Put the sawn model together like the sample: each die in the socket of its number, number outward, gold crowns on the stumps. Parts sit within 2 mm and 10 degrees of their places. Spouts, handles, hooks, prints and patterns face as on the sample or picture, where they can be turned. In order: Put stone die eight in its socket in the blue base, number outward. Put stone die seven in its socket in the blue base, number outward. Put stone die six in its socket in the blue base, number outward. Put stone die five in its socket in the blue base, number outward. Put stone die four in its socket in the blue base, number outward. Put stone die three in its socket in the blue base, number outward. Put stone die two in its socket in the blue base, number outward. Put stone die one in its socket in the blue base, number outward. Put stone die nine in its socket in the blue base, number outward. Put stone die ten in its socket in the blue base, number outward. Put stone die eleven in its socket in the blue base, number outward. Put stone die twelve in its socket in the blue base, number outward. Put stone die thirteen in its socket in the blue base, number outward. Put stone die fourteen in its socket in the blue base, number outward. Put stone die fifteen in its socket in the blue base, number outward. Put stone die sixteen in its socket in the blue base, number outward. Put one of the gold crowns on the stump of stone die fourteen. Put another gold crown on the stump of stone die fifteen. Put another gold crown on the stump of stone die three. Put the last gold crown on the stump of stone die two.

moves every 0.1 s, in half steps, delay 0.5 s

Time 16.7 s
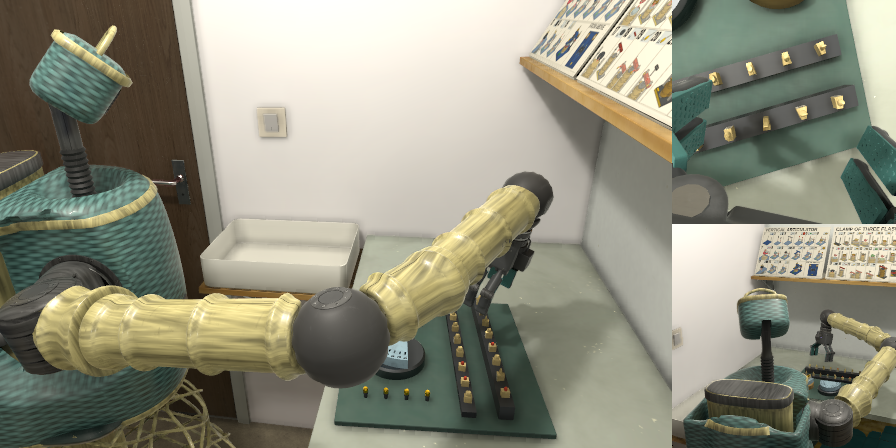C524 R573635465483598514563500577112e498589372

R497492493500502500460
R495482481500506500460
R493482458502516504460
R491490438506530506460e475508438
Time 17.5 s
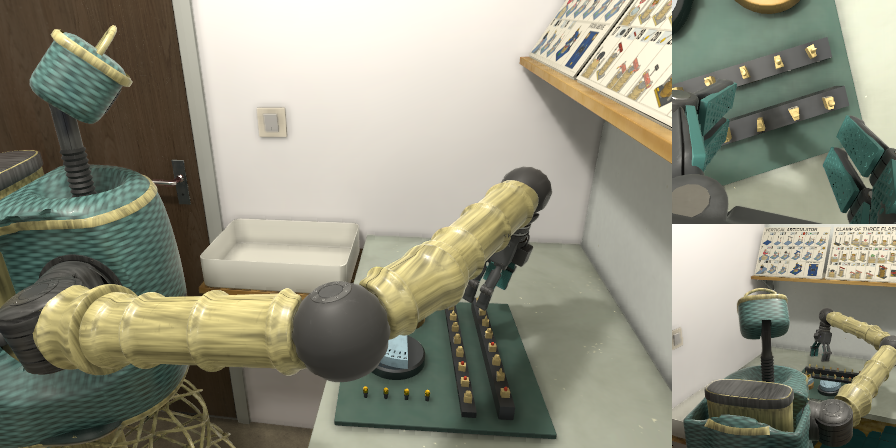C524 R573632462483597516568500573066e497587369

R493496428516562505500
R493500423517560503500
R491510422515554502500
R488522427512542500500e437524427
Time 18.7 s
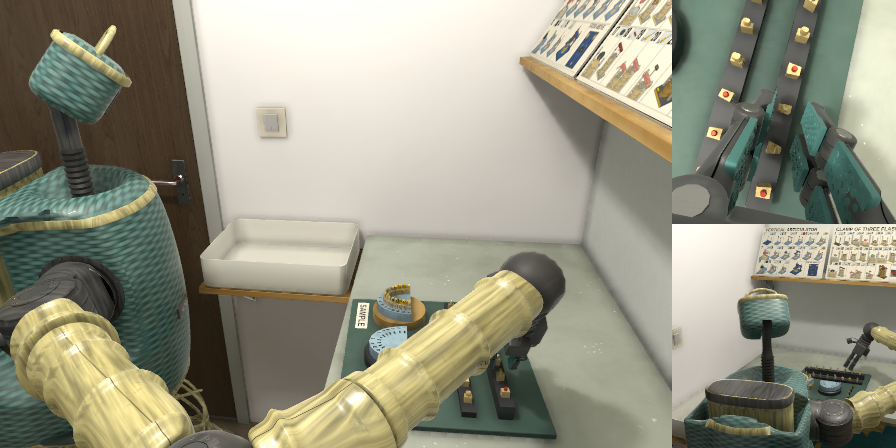C524 R569641423508588546599499486025e467597325

hold
hold
hold
hold
hold
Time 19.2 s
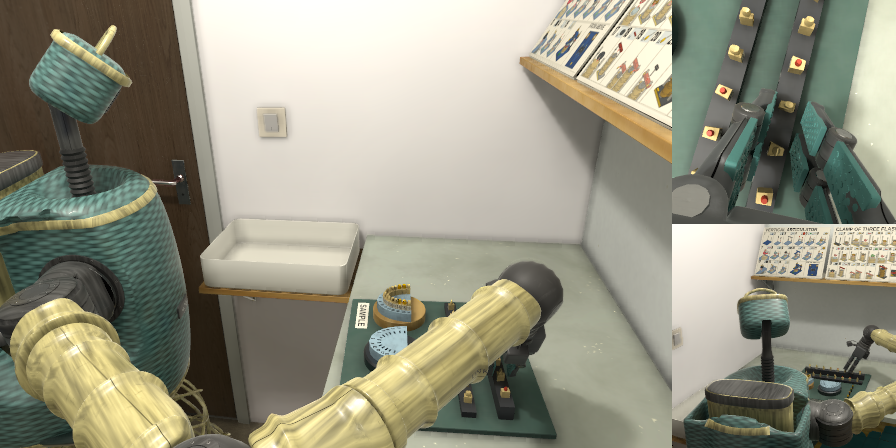C524 R568643423507588546599499487025e467598325

R499500502500500500475
R499502502
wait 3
R502492501
R499480502
R496464502
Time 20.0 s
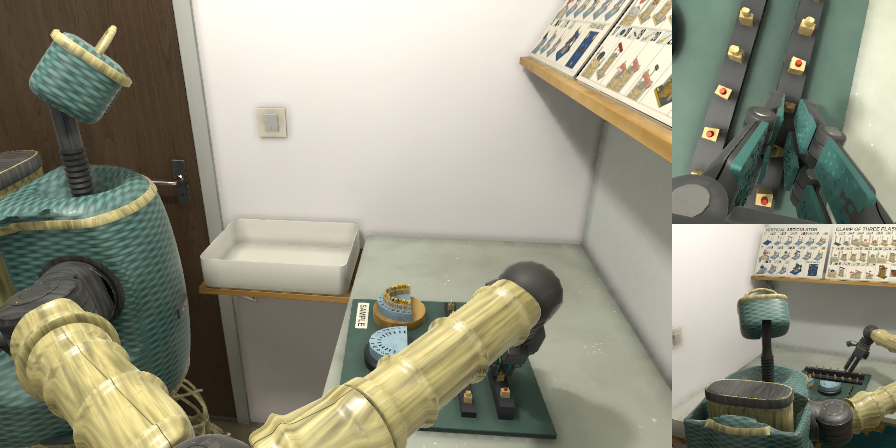C524 R568643423507588546599499487012e467598325

R490452505500502500500e499484502
R463444522500504500500e488482493
R432446538500508500500e475476483
R409462550500512500500e466478475
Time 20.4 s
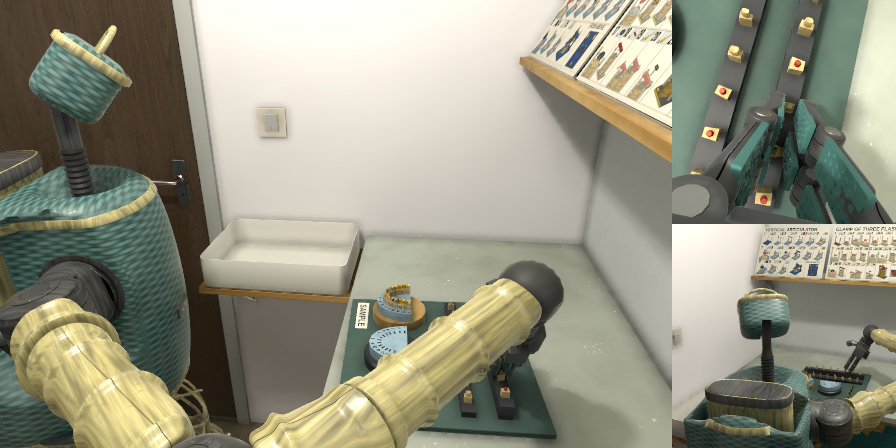C524 R568642423507588546599499487011e467597325

R396482556500514500500e464482474
R392498558501516503500e470486480
R395500558501516503500e474486482
R397502554502514501500e478482489
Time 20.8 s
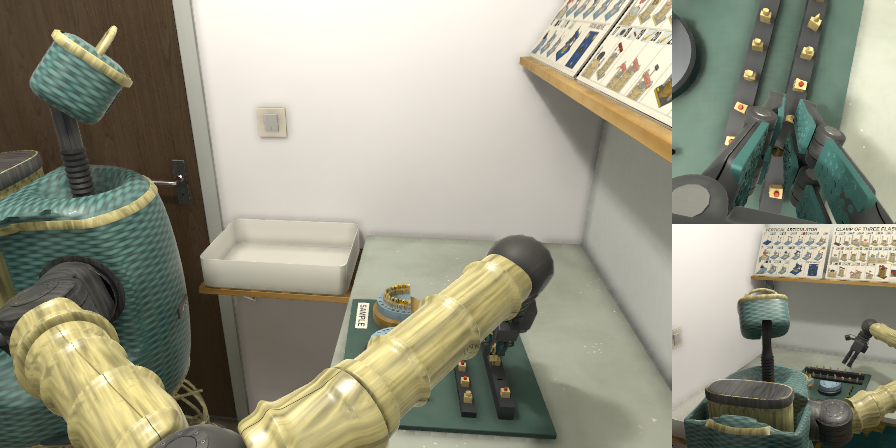C524 R561631427509588546599499483011e464593323

R403502551500510500500e485484493
R419508544499508502500e493490496
R441516532501504503500
R465522519
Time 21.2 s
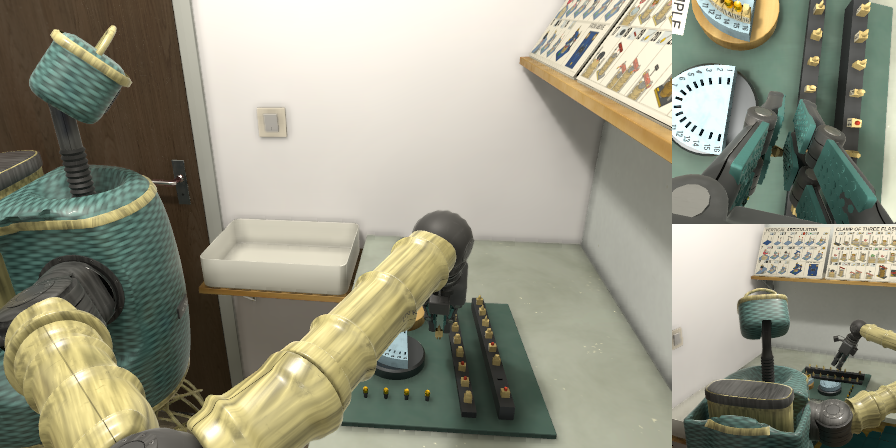C524 R538629440515588545596498471011e457589318

R486520508
R496512502
R499506502500500500500
hold
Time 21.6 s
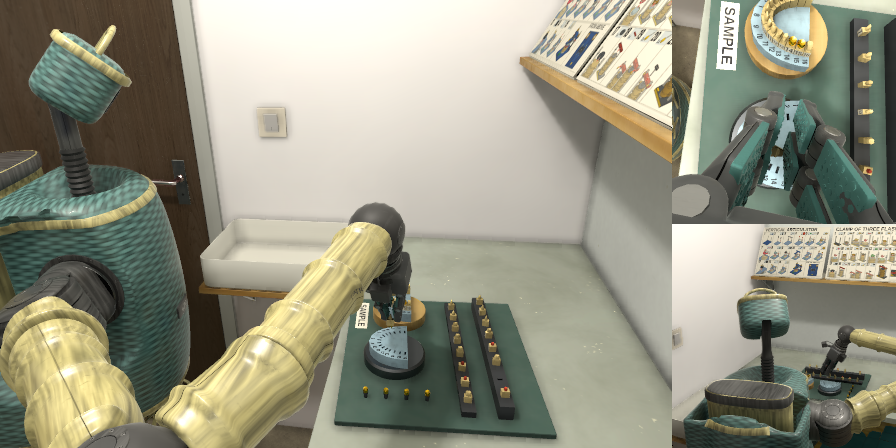C524 R521630449518588544594498465011e455586317

hold
R499512502
R499522502498500499500
R500520500
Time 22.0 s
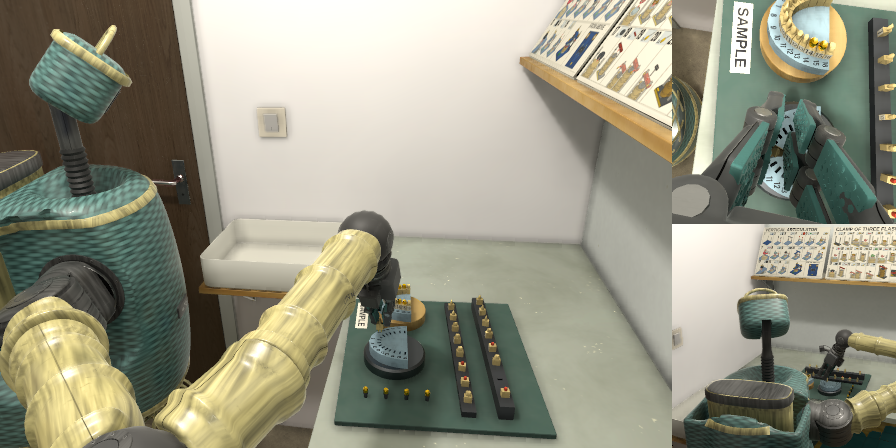C524 R519633450517588544594499466011e455587317

R498512499
R498508499
R500506500
R502504501
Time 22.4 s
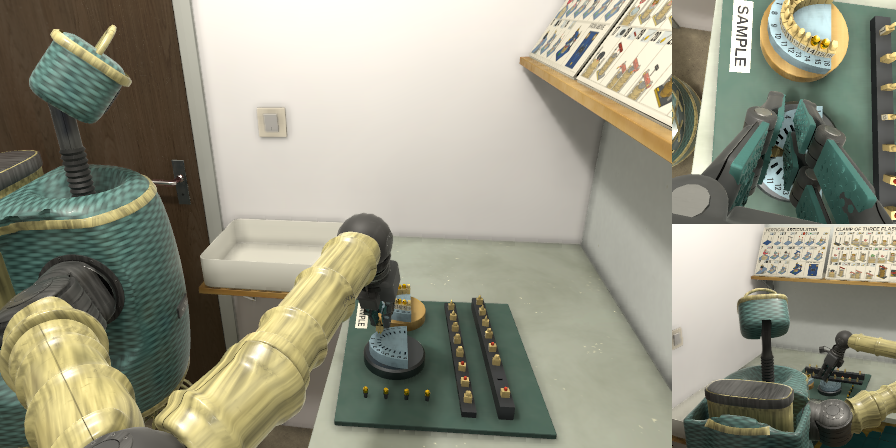C524 R519636450517588544594499465011e455587317

hold
hold
R499516502e503514499
R501528503
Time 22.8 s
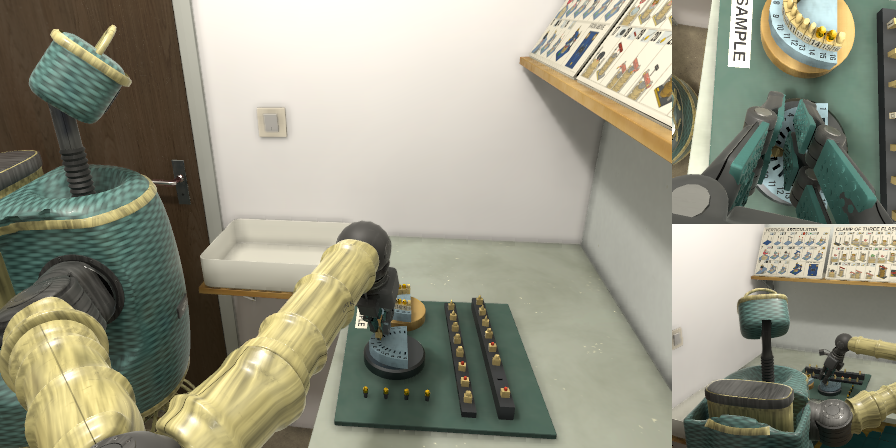C524 R519638450517588543594498465011e455588317

R501526503
R501516503
R501510503
R501502503
hold
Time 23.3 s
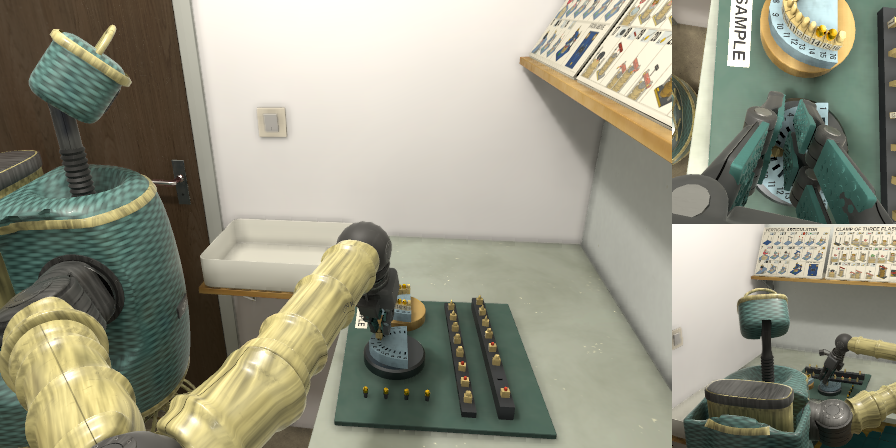C524 R519639450518588543594498465011e456589317

hold
R501502503500500500510
R501502503500500500507
hold
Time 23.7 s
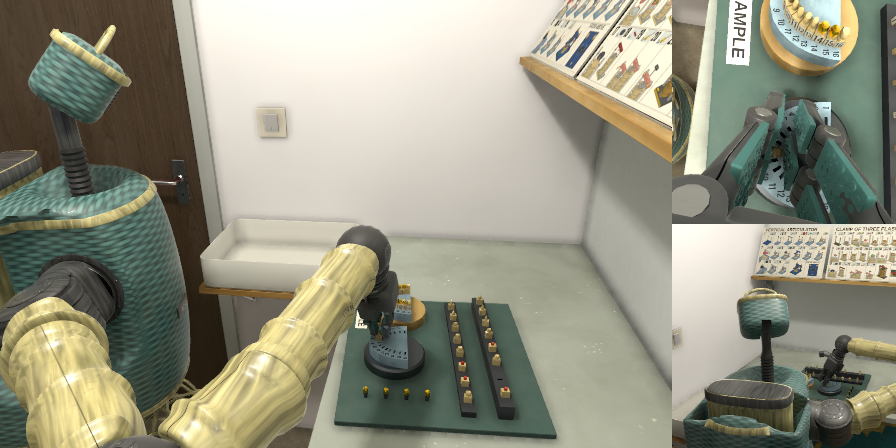C524 R519640450518588543594498466011e456589317

R500498500
hold
R500490500
R499480502
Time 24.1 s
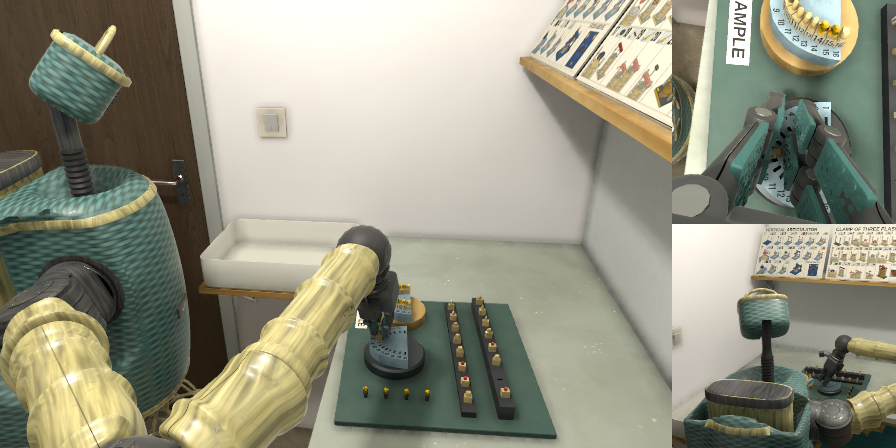C524 R519640450518589543594498466022e456589317

R504466505
R515458514500498500500
R544466539500492500500e544488539
R575480565500486500500e576494567
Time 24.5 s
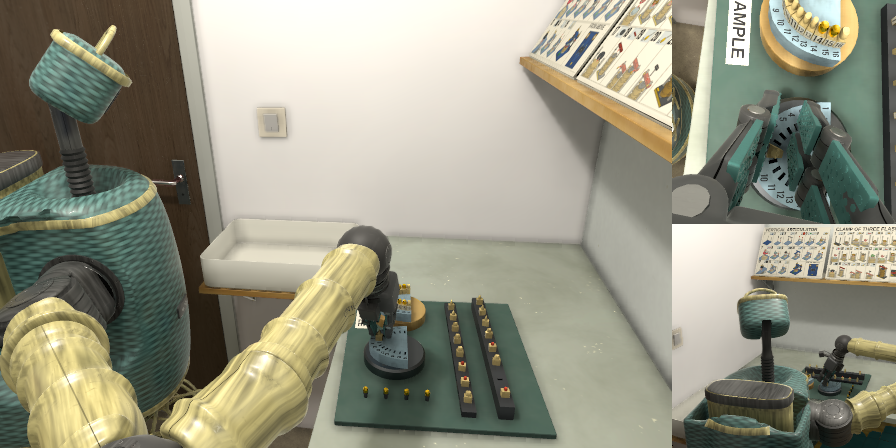C524 R519640450517588543594498466019e456589317

R594494580500480500500e589496585
R596498584500474500500e589504589
R593500582502472501500e586512594
R594504580503474499500e581516598
